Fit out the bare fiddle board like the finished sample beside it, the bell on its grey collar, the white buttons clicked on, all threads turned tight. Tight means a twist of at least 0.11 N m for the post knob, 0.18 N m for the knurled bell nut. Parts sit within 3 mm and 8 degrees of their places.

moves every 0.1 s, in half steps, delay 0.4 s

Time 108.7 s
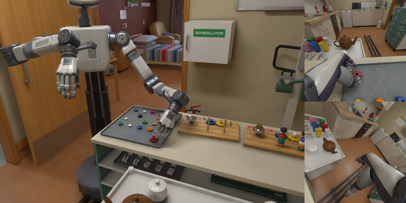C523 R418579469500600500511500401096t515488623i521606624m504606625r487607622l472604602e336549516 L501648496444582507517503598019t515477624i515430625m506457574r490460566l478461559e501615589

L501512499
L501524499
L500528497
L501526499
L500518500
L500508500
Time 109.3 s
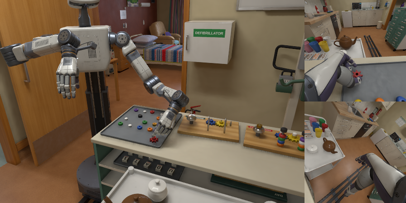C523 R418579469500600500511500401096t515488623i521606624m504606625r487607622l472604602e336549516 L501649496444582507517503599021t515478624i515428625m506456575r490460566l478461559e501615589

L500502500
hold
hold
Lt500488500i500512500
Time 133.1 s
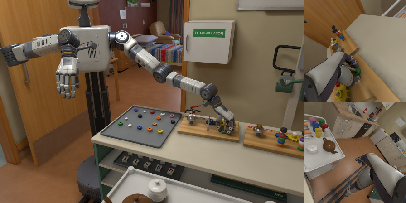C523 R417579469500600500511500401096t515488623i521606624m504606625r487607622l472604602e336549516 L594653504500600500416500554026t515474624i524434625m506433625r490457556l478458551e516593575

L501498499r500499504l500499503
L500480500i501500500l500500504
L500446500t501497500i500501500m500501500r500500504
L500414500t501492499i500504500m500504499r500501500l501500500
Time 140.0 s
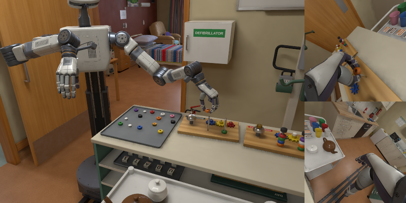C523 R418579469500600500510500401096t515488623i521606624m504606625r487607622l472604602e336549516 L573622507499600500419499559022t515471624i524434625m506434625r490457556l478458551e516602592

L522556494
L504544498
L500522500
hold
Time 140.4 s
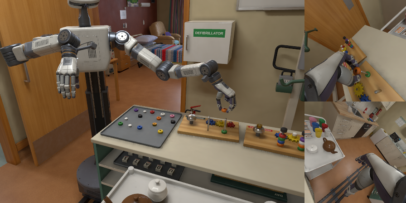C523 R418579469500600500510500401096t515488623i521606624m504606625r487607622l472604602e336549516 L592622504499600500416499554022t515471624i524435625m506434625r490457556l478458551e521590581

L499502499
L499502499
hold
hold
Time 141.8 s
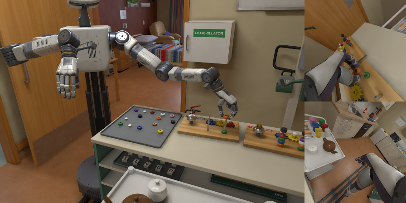C523 R418579469500600500511500401096t515488623i521606624m504606625r487607622l472604602e336549516 L594631504500600500416500554022t515471624i524435625m506434625r490457556l478458551e520591579

hold
hold
L500528500
L500556500
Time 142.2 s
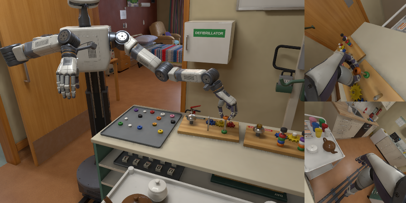C523 R418579469500600500511500401096t515488623i521606624m504606625r487607622l472604602e336549516 L594632504500600500416500554022t514471624i524435625m506434625r490457556l478458551e519591579

L499574499
L500570500
L500552500
L500530500
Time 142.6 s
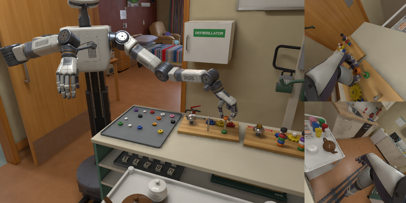C523 R418579469500600500511500401096t515488623i521606624m504606625r487607622l472604602e336549516 L594633504500600500416500554022t514471624i524435625m506434625r490457556l478458551e519591579

L500512500
hold
hold
Lt500493498i499503499
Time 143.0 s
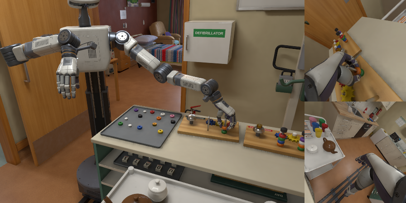C523 R418580469500600500511500401096t515488623i521606624m504606625r487607622l472604602e336549516 L594647504500600500416500554022t514471624i524435625m506434625r490457556l478458551e517593577

Lt500498500i500501500m500502500
Lt500501500i500499500m500499500
Lt500503500i500497500m500496500
Lt500505500i500495500m500495500
Lt500509500i500491500m500491500r500500503l501502502
Lt501507500i500494500m500495500r500501504l501503504
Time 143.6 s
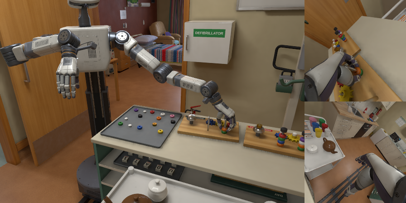C523 R418579469500600500511500401096t515488623i521606624m504606625r487607622l472604602e336549516 L594649504500600500416500554023t514472624i524434625m506434625r490457556l478458551e517593577

Lt501504500r500502507l500501504
Lm501500500r500501504l500501503
Lr500500504
Lr500500502l500500502
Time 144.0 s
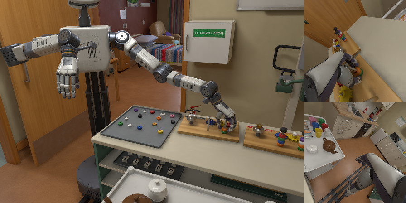C523 R418579469500600500511500401096t515488623i521606624m504606625r487607622l472604602e336549516 L594649504500600500416500554037t514479624i524427625m506427625r490458557l478459552e517593577

L500498500r500500502l500500502
L500490500r500500502
L500464500l501500502
L500432500r500501501
L499402501r500501501
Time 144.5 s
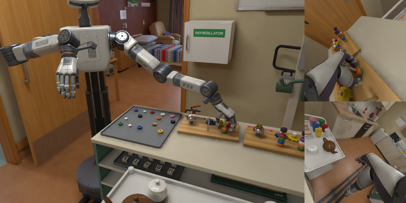C523 R418579469500600500510500401096t515488623i521606624m504606625r487607622l472604602e336549516 L594649504500600500416500554040t515481624i524426625m507426625r490459563l478461556e517593577

L493394507500502500500l500500501
L468420528500512500500
L440460550501522501500
L419492567501530501500
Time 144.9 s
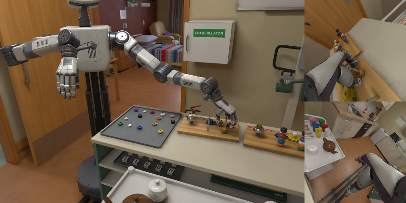C523 R418579469500600500511500401096t515488623i521606624m504606625r487607622l472604602e336549516 L594642504500600500416500554040t515481624i524426625m507426625r490459565l479461558e518593578

L414508573500532503500
L409516577500534503500
L409518577500534503500
L408518576501534501500
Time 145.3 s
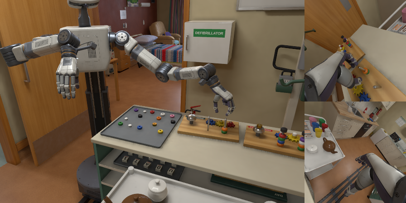C523 R417580469500600500511500401096t515488623i521606624m504606625r487607622l472604602e336549516 L588626509501600500420501560040t515481624i524426625m507426625r490460566l478461559e520596589

L409518574501534501500
L409518577500534503500
L409518577500534503500
L409518577499534501500
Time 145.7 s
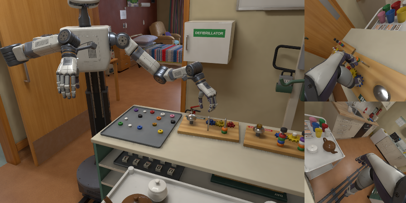C523 R418579469500600500511500401096t515488623i521606624m504606625r487607622l472604602e336549516 L570628524500600500436500577040t515481624i524426625m507426625r490460566l478461559e516606611

L411516575500534500500
L411516575501534501500
L411518575501532501500
L411520575500534503500
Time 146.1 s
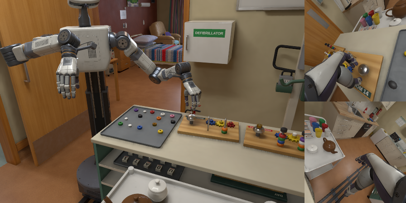C523 R418579469500600500511500401096t515488623i521606624m504606625r487607622l472604602e336549516 L551631539500600500455500589040t515481624i524426625m507426625r490460566l478461559e508611630

L412524574500534503500
L426540562500528503500
L441558549501522501500
L466568528500512500500
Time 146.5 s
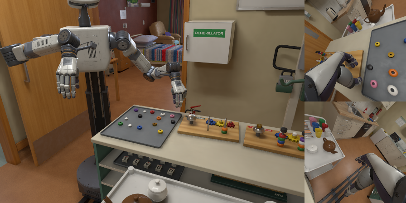C523 R418579469500600500511500401096t515488623i521606624m504606625r487607622l472604602e336549516 L533634554501600500477500597040t515481624i524426625m507426625r490460566l478461559e497612648

L486564512
L496544502
L500518500
hold
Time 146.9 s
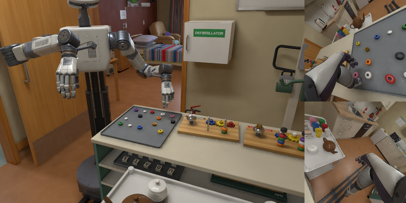C523 R417579469500600500511500401096t515488623i521606624m504606625r487607622l472604602e336549516 L517641567500600500498500600040t515481624i524426625m507426625r490460566l478461559e484610662

hold
L500500500
hold
hold
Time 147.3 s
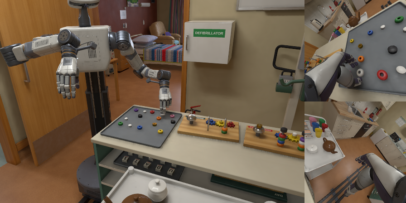C523 R418579469500600500510500401096t515488623i521606624m504606625r487607622l472604602e336549516 L515650568500600500499500600040t515481624i524426625m507426625r490460566l478461559e479611664

L501514499
L501526499
L501532499
L500528500
L500520500
L500510500
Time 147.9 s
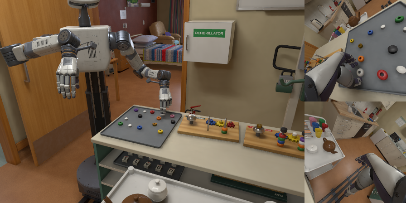C523 R418579469500600500511500401096t515488623i521606624m504606625r487607622l472604602e336549516 L516651568500600500499500600040t515481624i524426625m507426625r490460566l478461559e479611663

L500504500
hold
hold
hold
